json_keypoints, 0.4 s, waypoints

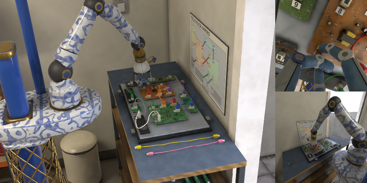R 484 183 62, 8 6 -99, -9 -99 -7, 9, tips 0 15 116, 10 -2 147, -12 0 148. Base. Camera 105 -1632 1053, 16 86 -49, 97 -22 -6
{"arm": {"points": [474.2, 176.1, 181.6, 485.5, 198.1, 63.3, 482.8, 168.8, 61.3], "thumb": [0.0, 15.3, 115.8], "index": [10.3, -2.3, 146.7], "middle": [-12.3, 0.1, 147.8]}, "base": [0.0, 0.0, 0.000]}

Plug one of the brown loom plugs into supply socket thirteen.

{"arm": {"points": [478.3, 176.3, 171.2, 484.4, 193.6, 52.2, 483.2, 173.7, 50.9], "thumb": [0.0, 18.5, 122.0], "index": [-1.3, -0.9, 142.9], "middle": [0.2, 0.4, 143.5]}}
